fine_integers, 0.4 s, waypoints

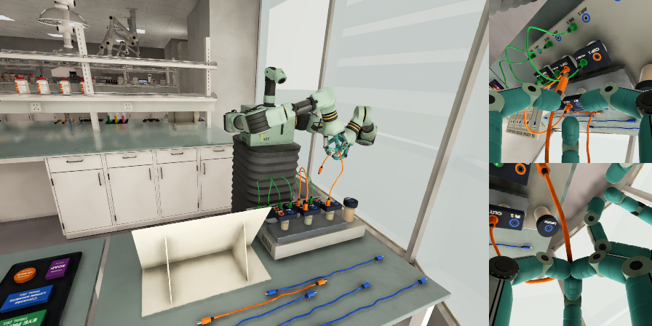R 476 123 383, 7 42 -91, 15 89 42, 0, tips 0 -8 133, 7 4 133, -4 5 132. L 402 161 325, -5 -54 -84, 6 84 -54, 23, tips 0 19 133, 17 -9 132, -17 -10 133. Base. Camera 1248 -634 658, -87 36 -33, 37 93 4
47588,12274,38303,2537,30235,6697,0,0,-787,13280,743,403,13262,-446,539,13215,40196,16138,32459,-1141,-29863,8729,2251,0,1914,13277,1698,-926,13248,-1669,-965,13286,0,0,0

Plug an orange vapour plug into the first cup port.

47531,12051,38238,2536,30242,6699,1168,0,877,11831,-1485,-855,11016,1444,-837,11036,40197,16007,32426,-1150,-29838,8870,2250,0,1908,13276,1724,-932,13263,-1659,-958,13292,-1,2,1
